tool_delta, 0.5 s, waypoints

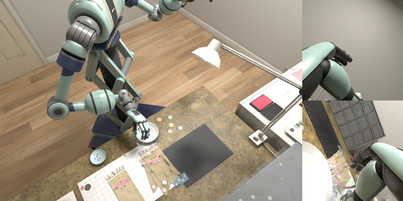R -143 964 517, -5 77 -63, 78 -37 -51, 63, tips 15 10 125, 21 87 125, 4 89 125, -13 86 122. L 155 489 923, -15 -5 -99, -91 39 12, 96, tips 15 12 123, 21 -106 124, 4 -106 125, -13 -107 122. Camera 1044, -7 79 60, 100 9 0

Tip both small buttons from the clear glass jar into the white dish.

R513504501494471471485t500529495i499482499m500491499r500496500 L500500500500500500500
